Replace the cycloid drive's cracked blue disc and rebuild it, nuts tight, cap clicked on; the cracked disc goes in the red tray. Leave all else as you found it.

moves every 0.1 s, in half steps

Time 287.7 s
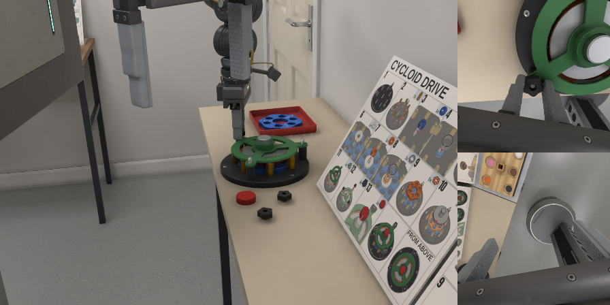C523 R490538375500600500426500432110e456445326 L500616547500600500472500404026e464516585

L500500500502616499500
L500500500500616500500
L500500500500616500500
L500500500502614499500e503494500
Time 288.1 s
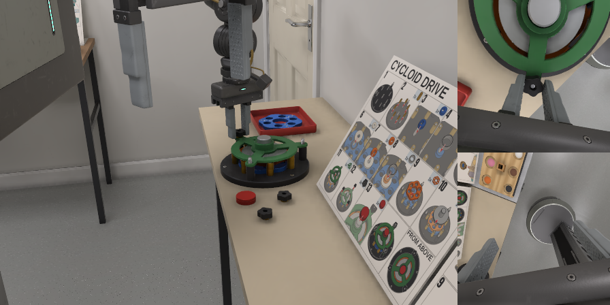C523 R490538375500600500426500432110e456445326 L500616547500600500410500456026e464516585

L502500499500614500500
L502500499500616500500
L502498499500616500500
L502498499500610500500
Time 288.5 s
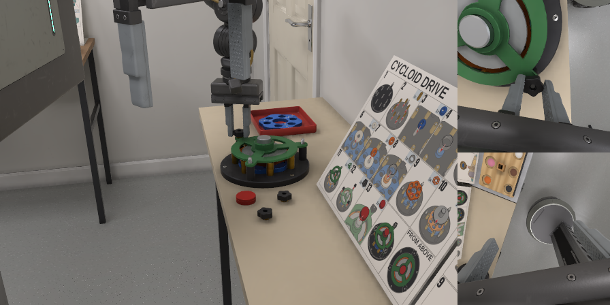C523 R490538375500600500426500432110e456446326 L500616547500600500407500536027e464516585

L502498499500570500500
L500498497500530500500
hold
hold
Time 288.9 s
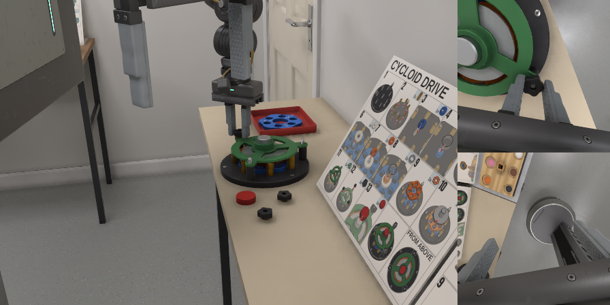C523 R490538375500600500426500432110e456446326 L500616547500600500416500554027e464516585

L500498497499504498515
hold
hold
L500500500
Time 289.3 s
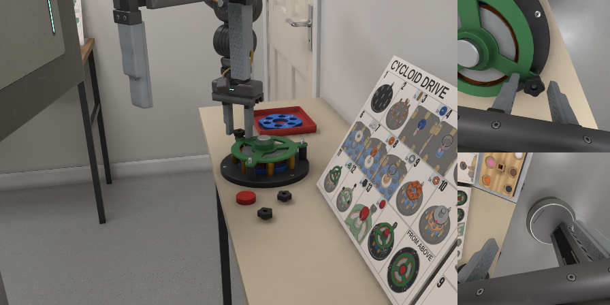C523 R490538375500600500426500432110e456446326 L501615547500600500417500556042e464516585

L498500501500494500500e504494499
L498500501500456500500
L500500500500416500500
L500502500500396500500
